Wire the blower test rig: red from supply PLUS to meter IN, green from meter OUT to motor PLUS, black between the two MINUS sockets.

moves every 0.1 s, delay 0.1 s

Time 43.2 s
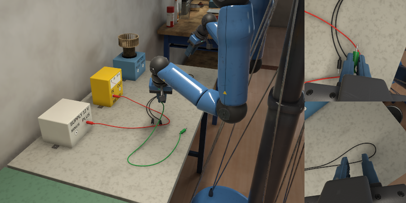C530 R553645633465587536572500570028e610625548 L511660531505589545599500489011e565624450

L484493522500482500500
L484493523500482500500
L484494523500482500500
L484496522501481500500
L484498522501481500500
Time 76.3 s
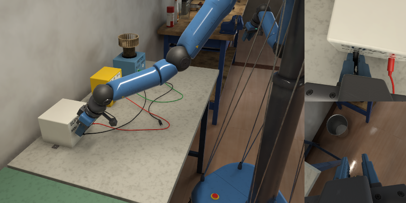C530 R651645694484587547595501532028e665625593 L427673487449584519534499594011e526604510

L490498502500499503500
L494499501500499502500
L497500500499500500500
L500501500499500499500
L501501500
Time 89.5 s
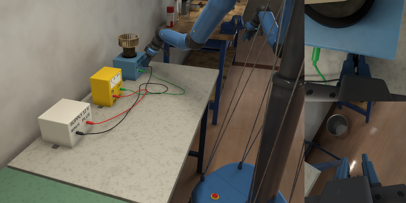C530 R651645694484587547595500532028e665625593 L491673661457589516535500594011e553608582

L498501500500500500500
L501502499500500499500
L502502499
hold
hold
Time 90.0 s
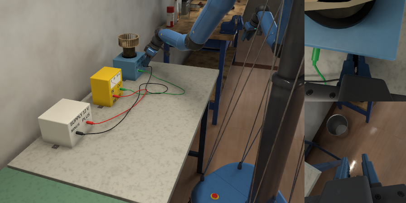C530 R650645695484587547595500532028e665625593 L491673661458589516535499594011e553609582

L501502499499500500517
hold
hold
hold
L501500499
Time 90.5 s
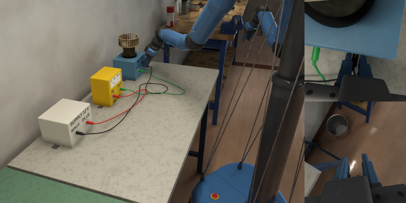C530 R650645695484587547595500532028e665625593 L491673661458589516535500594024e553609582

hold
L503496499
L508490497
L515482494
L523475492
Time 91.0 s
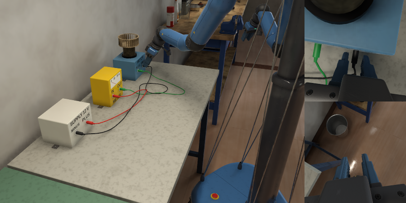C530 R650645695484587547595500532028e665625593 L493671660458589516535500594028e554610580

L529472490
L533472488
L535475487500499500540
L535478487500500500540
L531482489500500499540
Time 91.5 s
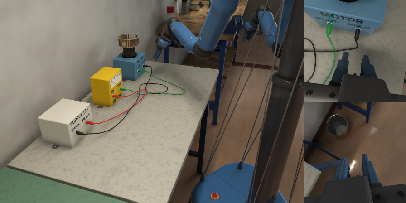C530 R650645695484587547595500532028e665625593 L509657654458589516535500594028e563617572

L523487492499500499540
L514493495499500500540
L505498498500500500540
L500499500500499500532
hold
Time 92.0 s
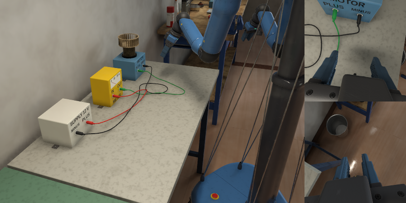C530 R650645695484587547595500532028e665625593 L520651650458589516535500594077e567619567

L500500500
hold
hold
hold
hold
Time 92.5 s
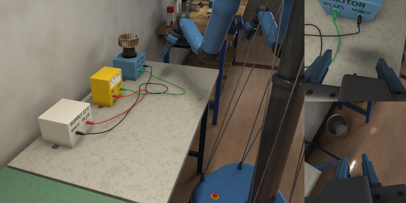C530 R650645695484587547595500532028e665625593 L520651650458589515534500594094e567619568

hold
hold
hold
hold
hold
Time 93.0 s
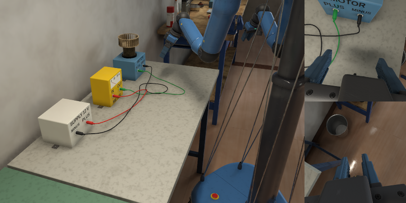C530 R650645695484587547595500532028e665625593 L520651650458589515534500594094e567619568

done
